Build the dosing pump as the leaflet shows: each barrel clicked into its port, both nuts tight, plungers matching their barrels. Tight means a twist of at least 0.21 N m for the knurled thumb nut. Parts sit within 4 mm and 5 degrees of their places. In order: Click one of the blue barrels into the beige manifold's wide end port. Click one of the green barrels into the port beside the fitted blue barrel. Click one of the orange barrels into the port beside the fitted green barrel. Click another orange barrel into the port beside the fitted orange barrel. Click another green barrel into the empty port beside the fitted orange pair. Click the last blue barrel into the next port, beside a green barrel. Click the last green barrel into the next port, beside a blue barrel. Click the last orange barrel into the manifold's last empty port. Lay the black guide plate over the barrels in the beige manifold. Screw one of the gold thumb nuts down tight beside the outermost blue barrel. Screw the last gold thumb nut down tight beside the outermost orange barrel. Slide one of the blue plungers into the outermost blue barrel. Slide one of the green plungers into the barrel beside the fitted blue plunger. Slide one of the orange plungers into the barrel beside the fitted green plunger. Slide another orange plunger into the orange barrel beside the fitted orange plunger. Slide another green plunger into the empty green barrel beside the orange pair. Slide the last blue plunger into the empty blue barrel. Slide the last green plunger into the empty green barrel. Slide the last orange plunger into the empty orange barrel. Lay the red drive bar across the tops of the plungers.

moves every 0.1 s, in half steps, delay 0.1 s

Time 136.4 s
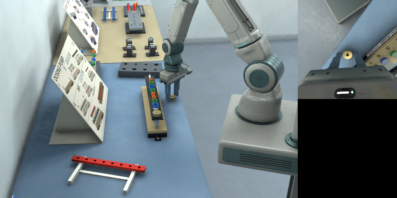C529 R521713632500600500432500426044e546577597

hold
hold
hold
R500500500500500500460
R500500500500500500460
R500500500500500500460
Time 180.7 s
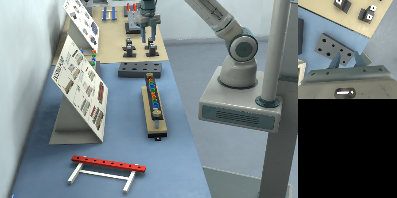C529 R498681716500600499585500553044e522585641

R496496498499428499500
R492494497499402499486
R485494492500390497500
R479494489501388499500
R469496485499386499500
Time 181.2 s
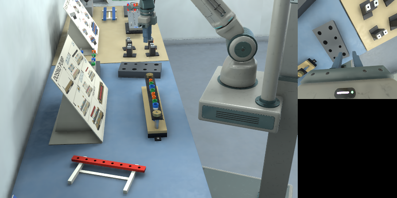C529 R496680715501600499530500596030e528581644

R464496485499386499500
R458496482499386499500
R454498477499386499500
R446498474500386500500
R439500473500388500500
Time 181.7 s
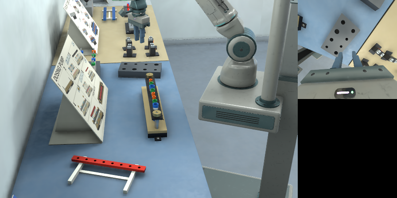C529 R485678710501600500431501572030e531578649

R433500470499388499500
R428500466499386499500
R423502465499386499500
R422502463500386500500
R425504464500386500500
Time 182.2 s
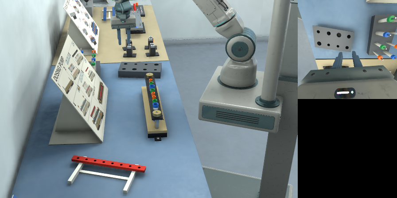C529 R467678702500600500403501475030e529582653

R430502467499386499500e474528510
R436502470499386499500
R440504471500386500500
R447504476500388500500
R454504477499388499500
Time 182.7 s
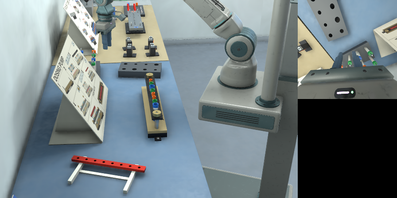C529 R449679694500600500475500403030e522589657

R458506479499386499500
R462506483500386500500
R468506483500386500500
R474506486500386500500
R479506489500386500500
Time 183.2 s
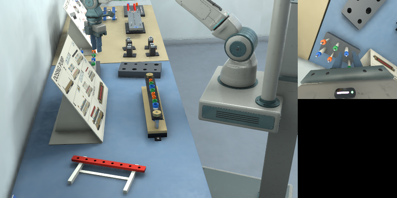C529 R438680689500600500572500431030e518597663

R485508492500394500500
R490514495500422500500
R494518497500454500500
R499518499500478500500
R499514499
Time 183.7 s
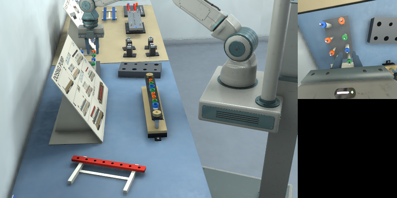C529 R434683687500600500600500504030e516602667

hold
hold
hold
R501516501
R501534501
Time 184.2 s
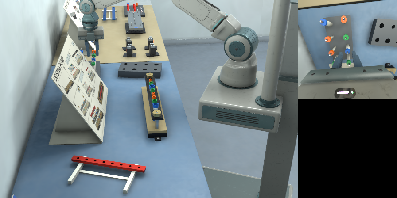C529 R434684687500600500600500507030e516603667

R501542501
R500538500
R500528500
R500516500
hold
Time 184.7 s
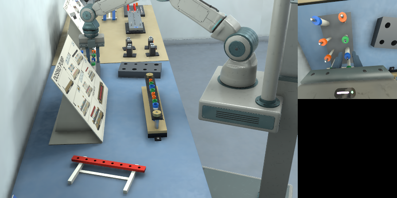C529 R434694687500600500600500507030e514606668

hold
R500500500500500500470
hold
hold
hold
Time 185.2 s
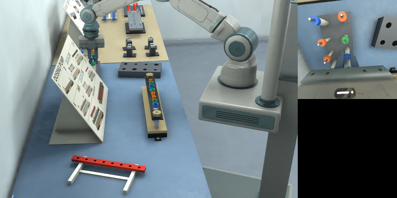C529 R434694687500600500600500507017e514606668

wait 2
R500482500
R500458500
R500426497
R503408494
R512402481
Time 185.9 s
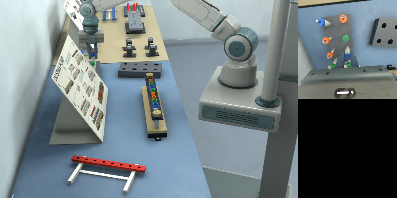C529 R434686687500600500600500507017e516603667

R525410463
R542442436
R554474417
R560490409499500499500
R560492409
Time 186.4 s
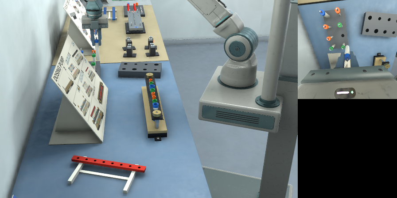C529 R442668674500600501600500507017e526587660

R561492410
R560492409
R560492409497502500500
R558492407
R560492409499500499500
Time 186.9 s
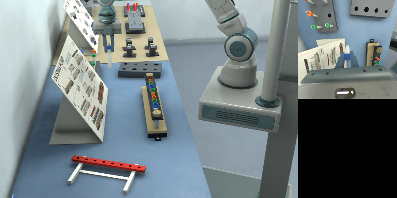C529 R458666649500600500600500507017e539573649

R560492409
R560492409
R560492409
R558492407
R558492407
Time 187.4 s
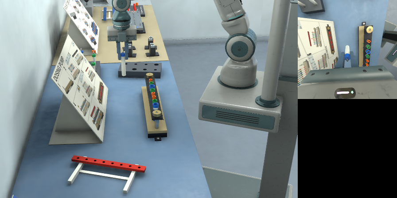C529 R474664624500600500600500507017e550565639

R560492409499500499500
R560494409
R560496409
R558496407
R558498407
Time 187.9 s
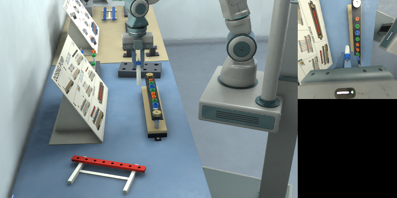C529 R490663599500600500600500507017e560561631

R555500413
R543504432
R530508456497500500500
R515510478
R504510493
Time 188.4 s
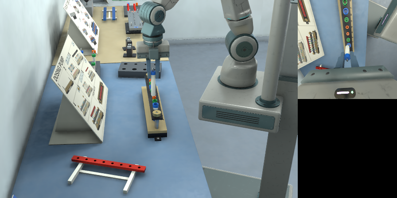C529 R503663580500600499600500507017e563561626

R500506500
hold
hold
hold
hold
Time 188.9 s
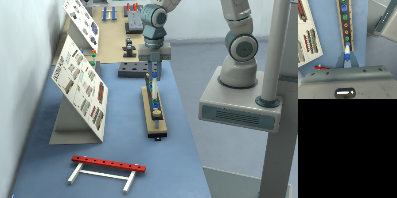C529 R503665579500600499600500507017e562561626

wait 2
R501512501
R504524502501500499500
R504528502
R503526500501500501500
R504526502
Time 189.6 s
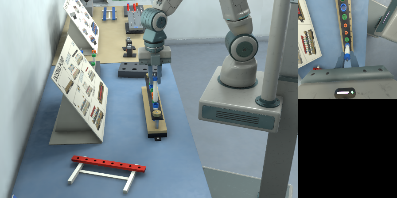C529 R504669579501600499600499507017e560562625

R501530501
R499542501
R500554500
R500554500
R501546501
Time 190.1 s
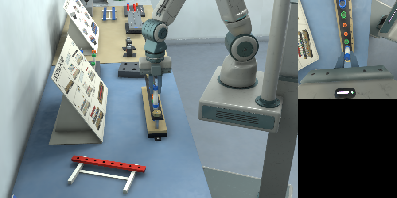C529 R504679579500600500600500507017e553564624

R501532501
R501520501
hold
R501502501
hold
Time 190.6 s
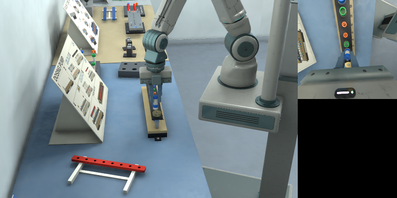C529 R504687579500600499600500507017e548566623

hold
R501502501501500499513
hold
hold
hold
R500490500
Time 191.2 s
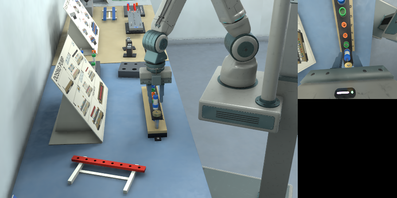C529 R504687579500600500600500507030e548566623

R499472499
R499444501
R496414504
R485408519
R469424543
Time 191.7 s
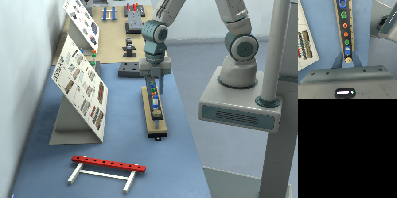C529 R504676579500600500600500507030e556563625

R453456566
R441488583
R435508591
R432512591
R435512591
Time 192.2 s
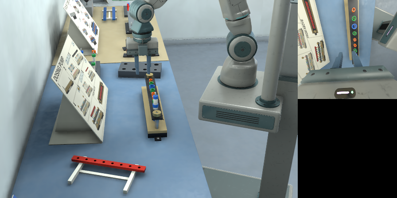C529 R491666597501600500600499507030e558562631

R436512590
R435514591
R435512591
R435512591501500501500
R436512590
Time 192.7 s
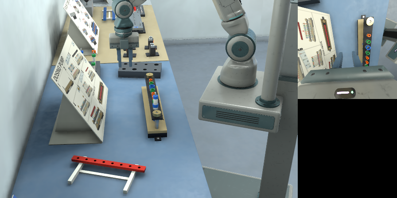C529 R473669622501600500600499507030e547567639

R435512591
R435512591
R436512590
R436514590
R433514590
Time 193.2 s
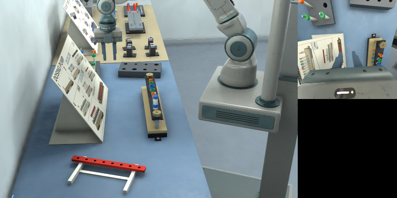C529 R456672646501600499600499507030e535576650

R433514590
R436520587501500501500
R441530583
R454538565
R473544536
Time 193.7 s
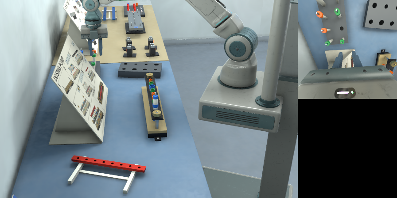C529 R439677670500600500600500506030e521592661

R491536511
R499522501
R500512500
hold
hold
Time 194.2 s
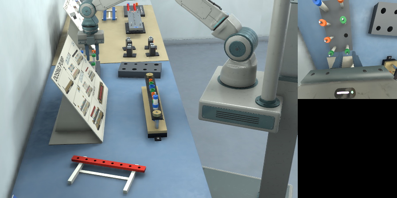C529 R435685675500600500600500506030e517598663

hold
hold
R500514500
R500530500
R500540500
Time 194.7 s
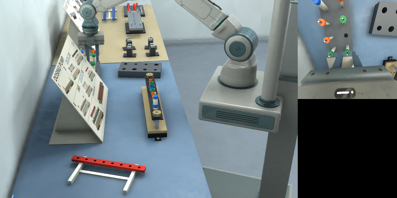C529 R435687675500600500600500506030e517599663

R500538500
R501526499
R501512499
R500504500
hold
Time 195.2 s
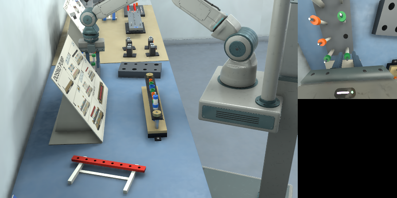C529 R435694674500600500600500506030e515602664

R500500500
R501500499500498500470
hold
hold
hold
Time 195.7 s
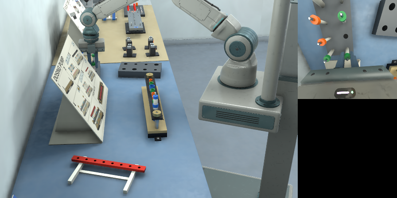C529 R435694674500600500600500507017e515602664

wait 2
R500480500
R500458500
R503426497
R507406490
R524412470
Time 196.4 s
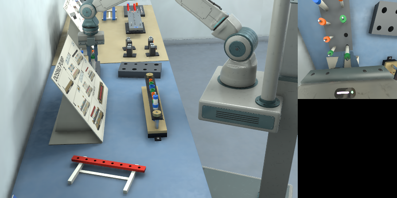C529 R436683674499600500600501507017e518598663

R543432443
R558460424
R566478416
R569488413499502499500
R569488413
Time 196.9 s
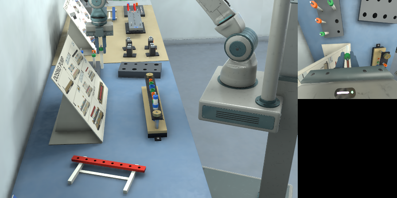C529 R449670656499600500600501507017e530582655

R568488412
R568488412
R569488413
R571488412
R569488410
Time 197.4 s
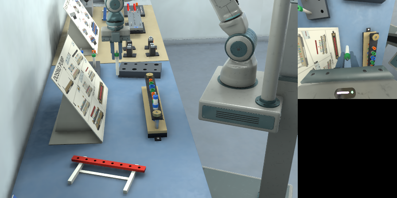C529 R468667633500600500600500507017e543569645

R568488412
R568488412
R568488412
R568488412
R568488412
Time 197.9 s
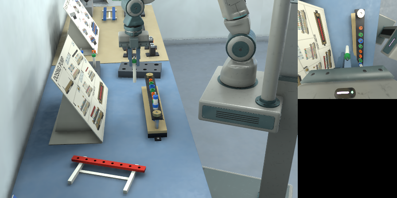C529 R486664609500600501600500507017e557563635

R569490413
R565496417
R552504435
R533512456
R516514479
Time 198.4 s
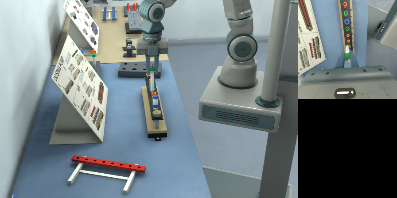C529 R502663588500600501600500507017e566560628

R504510493
hold
R500502500
hold
hold
hold
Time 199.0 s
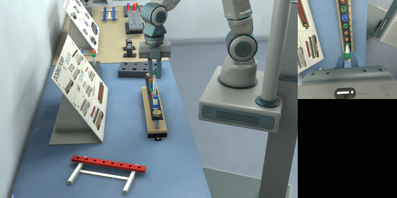C529 R503665586500600500600500507017e565560628

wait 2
R500512500
R501526499
R501532499
R501530501
R501538501
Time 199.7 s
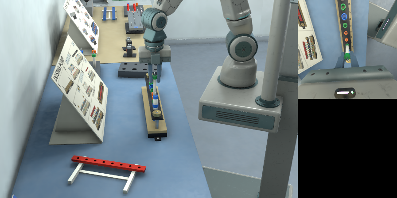C529 R504671586500600500600500507017e562561627

R500552500
R500560500
R500556500
R501542501
R501526501
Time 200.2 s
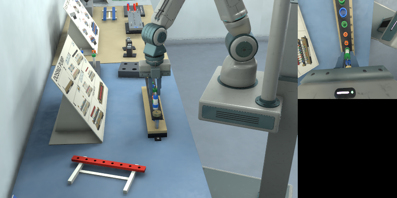C529 R504684586500600500600500507017e552564627

R501512501
hold
hold
R500502500499500499513
hold
hold
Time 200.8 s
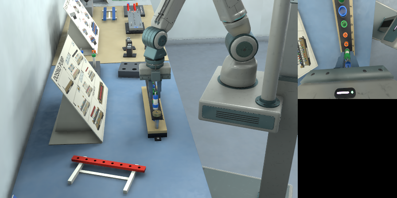C529 R503686586500600500600500507017e550565626

hold
hold
hold
hold
hold
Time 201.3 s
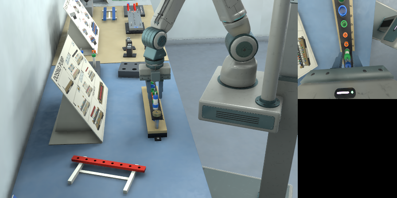C529 R503687586500600500600500507030e550565626

R500490500
R500472500
R497444503
R494414508
R476414528
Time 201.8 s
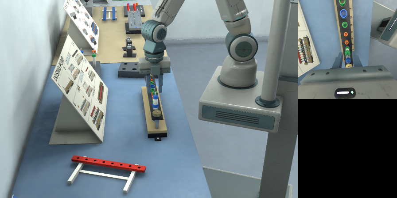C529 R503678587500600500600500507030e554563627

R454438554
R435468574
R428488584
R428498587
R426500588
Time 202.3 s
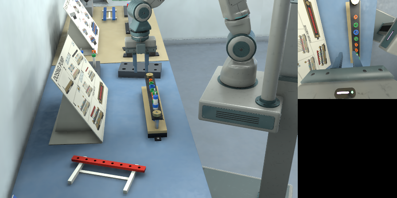C529 R489666603501600499600499507030e558562632

R425498587501500501500
R426498585
R426498585
R428500587e454526527
R428500587
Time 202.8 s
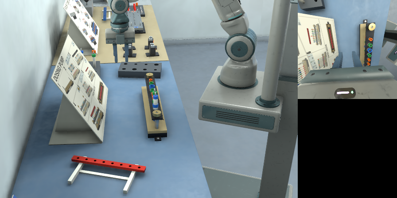C529 R469666627500600499600500507030e547567641

R428498584
R426498585
R425498587501500501500
R426500585
R428502584
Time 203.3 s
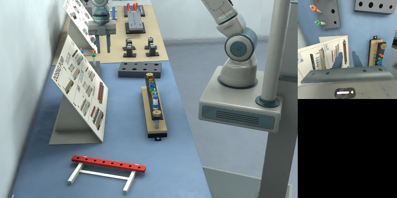C529 R449665650500600499600500507030e533577650

R428506584
R426510585503500500500
R427518582
R427526580
R432540574
